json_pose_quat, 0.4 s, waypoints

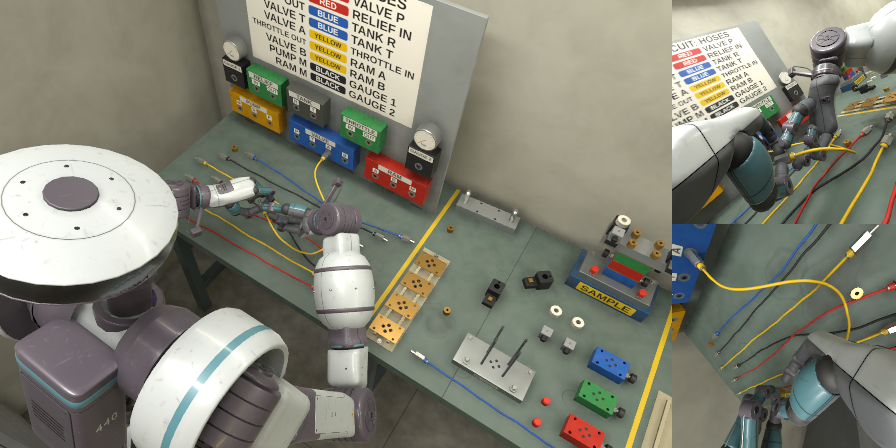R 567 156 930, -24 97 -7, 23 -1 -97, 16, tips 22 33 153, 23 83 155, 9 54 93. L 574 187 923, 46 -27 -85, -73 42 -53, 1, tips 24 -45 132, 27 -76 135, 9 -56 78. Base. Camera -71 -464 2067, 50 32 -80, 56 -83 2
{"right": {"position": [0.567, 0.156, 0.930], "rotation": [0.683, -0.710, -0.170, 0.008], "gripper": 0.016, "thumb": [0.022, 0.033, 0.153], "index": [0.023, 0.083, 0.155], "middle": [0.009, 0.054, 0.093]}, "left": {"position": [0.574, 0.187, 0.923], "rotation": [0.137, -0.480, 0.832, -0.241], "gripper": 0.001, "thumb": [0.024, -0.045, 0.132], "index": [0.027, -0.076, 0.135], "middle": [0.009, -0.056, 0.078]}, "base": [0.000, 0.000, 0.000]}

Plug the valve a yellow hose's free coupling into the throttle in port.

{"right": {"position": [0.563, 0.170, 0.929], "rotation": [0.688, -0.705, -0.171, 0.010]}, "left": {"gripper": 0.000, "thumb": [0.025, -0.052, 0.128], "index": [0.028, -0.067, 0.130]}}
